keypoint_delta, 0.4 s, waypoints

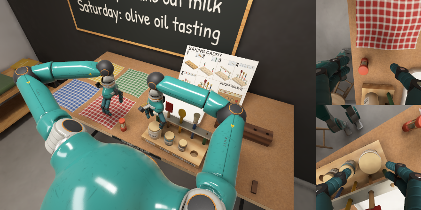R -12 677 564, -2 100 -1, -60 0 80, 71, tips 0 -44 145, 12 43 147, -12 43 147. L -226 685 662, 0 100 0, 50 1 86, 84, tips 0 54 146, 12 -47 147, -12 -47 147. Base. Camera 828, 0 71 70, 100 0 0

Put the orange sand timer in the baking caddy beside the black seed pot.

R549485461510501514494500488t500499500i500499500m500499500 L508503492483499484517500518t500486500i500510500m500511500 B500500500
